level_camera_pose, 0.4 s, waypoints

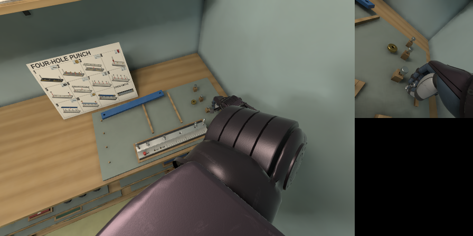R 205 726 473, 0 100 0, -12 0 99, 6, tips 13 30 103, 19 48 105, 5 49 104, -8 34 51, -18 34 45. Base. Head -48 60. Camera 762, 0 87 50, 100 0 0
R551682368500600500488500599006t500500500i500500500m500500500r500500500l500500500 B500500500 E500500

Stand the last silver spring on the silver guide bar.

R551679368500600500488500599000t500509498i499496498m500495498r500501497l500501497 E501500
